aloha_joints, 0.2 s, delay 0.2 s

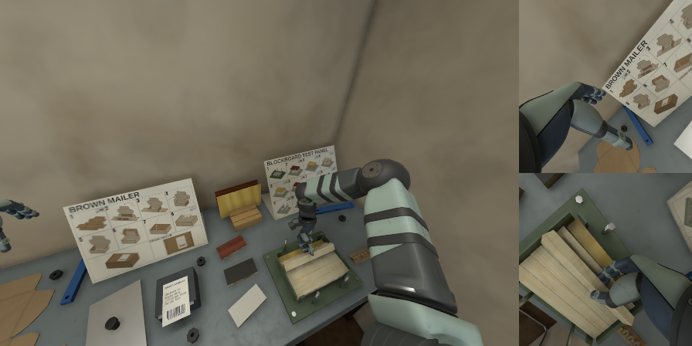R joints 116 38 25 92 53 -29 -44, 383 -338 78, -79 0 -61, 61 -1 -79, 20, tips 12 22 105, 20 55 105, 6 54 105, -8 35 47. L joints 146 48 35 77 52 -20 -59, 582 405 358, 0 0 -100, -100 0 0, 81, tips 13 10 103, 18 -89 104, 3 -89 105, -11 -90 102. Torso joints 820. Base. Head -22 37. Camera 136 -32 717, 74 -30 -60, -38 -93 0
[2.541, 0.835, 0.619, 1.351, 0.912, -0.355, -1.038, 1.00, 0.013, 0.010, 0.103, 0.018, -0.089, 0.104, 0.003, -0.089, 0.105, -0.011, -0.090, 0.102, 2.017, 0.669, 0.438, 1.612, 0.917, -0.505, -0.767, 0.24, 0.012, 0.022, 0.105, 0.020, 0.055, 0.105, 0.006, 0.054, 0.105, -0.008, 0.035, 0.047, 0.820, 0.000, 0.000, 0.000, -0.388, 0.647]

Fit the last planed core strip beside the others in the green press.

[2.541, 0.834, 0.619, 1.350, 0.912, -0.355, -1.038, 1.00, 0.013, 0.010, 0.103, 0.018, -0.089, 0.104, 0.003, -0.089, 0.105, -0.011, -0.090, 0.102, 2.015, 0.663, 0.439, 1.601, 0.917, -0.514, -0.770, 0.35, 0.012, 0.018, 0.105, 0.019, 0.060, 0.105, 0.006, 0.063, 0.105, -0.008, 0.034, 0.050, 0.820, 0.000, 0.000, 0.000, -0.388, 0.647]
